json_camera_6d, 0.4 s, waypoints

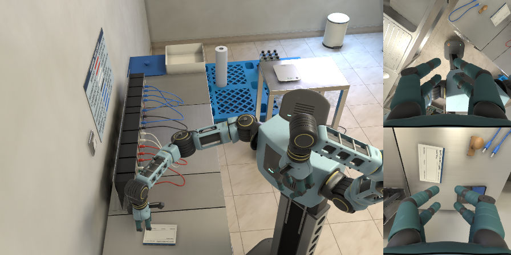R -190 394 1447, 5 74 67, 9 66 -75, 27, tips 18 -22 131, 19 21 131, -19 21 131, -19 -21 131. L 288 173 1023, 6 74 67, -64 -48 59, 22, tips 19 19 131, 19 -19 131, -19 -19 131, -19 19 132. Base. Camera 2325, -6 -74 -67
{"right": {"position": [-0.190, 0.394, 1.447], "rotation": [0.994, -0.103, 0.035, 0.094, 0.659, -0.746], "gripper": 0.027, "thumb": [0.018, -0.022, 0.131], "index": [0.019, 0.021, 0.131], "middle": [-0.019, 0.021, 0.131], "ring": [-0.019, -0.021, 0.131]}, "left": {"position": [0.288, 0.173, 1.023], "rotation": [-0.763, 0.464, -0.450, -0.644, -0.485, 0.592], "gripper": 0.022, "thumb": [0.019, 0.019, 0.131], "index": [0.019, -0.019, 0.131], "middle": [-0.019, -0.019, 0.131], "ring": [-0.019, 0.019, 0.132]}, "base": [0.000, 0.000, 0.000]}

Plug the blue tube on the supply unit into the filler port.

{"right": {"position": [-0.190, 0.394, 1.448], "rotation": [0.994, -0.103, 0.034, 0.094, 0.658, -0.747], "gripper": 0.026, "thumb": [0.018, -0.022, 0.131], "index": [0.019, 0.021, 0.131], "middle": [-0.019, 0.022, 0.132], "ring": [-0.019, -0.022, 0.131]}, "left": {"position": [0.288, 0.172, 1.024], "rotation": [-0.763, 0.462, -0.451, -0.644, -0.484, 0.592], "gripper": 0.022, "thumb": [0.019, 0.019, 0.132], "index": [0.019, -0.019, 0.131], "middle": [-0.019, -0.019, 0.131], "ring": [-0.019, 0.019, 0.132]}, "base": [0.049, 0.064, 0.000]}
